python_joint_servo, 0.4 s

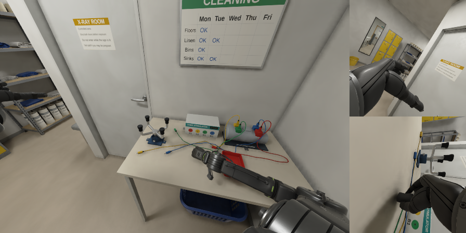R joints -14 56 -9 117 7 -44 -5, 474 -389 26, 42 -58 -70, 81 59 0, 10, tips 13 25 105, 12 57 105, 6 37 55, -8 35 49, -18 34 44. L joints 121 55 -101 125 24 -75 161, 579 175 493, 86 -48 -18, -51 -83 -23, 81, tips 13 10 103, 18 -89 104, 3 -89 105, -11 -90 102, -24 -88 86. Torso joints 773. Base. Head -28 33. Camera 132 -42 604, 74 -39 -55, -47 -88 0
right.servo_j([-0.237, 0.982, -0.152, 2.045, 0.119, -0.764, -0.081])
right.gripper.move(0.010)
right.move_thumb(0.013, 0.025, 0.105)
right.move_index(0.012, 0.057, 0.105)
right.move_middle(0.006, 0.037, 0.055)
right.move_ring(-0.008, 0.035, 0.049)
right.move_little(-0.018, 0.034, 0.044)
left.servo_j([2.110, 0.956, -1.762, 2.179, 0.411, -1.316, 2.810])
left.gripper.move(0.081)
left.move_thumb(0.013, 0.010, 0.103)
left.move_index(0.018, -0.089, 0.104)
left.move_middle(0.003, -0.089, 0.105)
left.move_ring(-0.011, -0.090, 0.102)
left.move_little(-0.024, -0.088, 0.086)
torso.move(0.773)
base.move(0.000, 0.000, 0.000)
head.move(-0.488, 0.575)

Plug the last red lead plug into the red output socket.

right.servo_j([-0.235, 0.976, -0.156, 2.038, 0.114, -0.759, -0.082])
right.gripper.move(0.000)
right.move_thumb(0.013, 0.032, 0.103)
right.move_index(0.014, 0.049, 0.103)
right.move_ring(-0.008, 0.035, 0.048)
head.move(-0.485, 0.578)
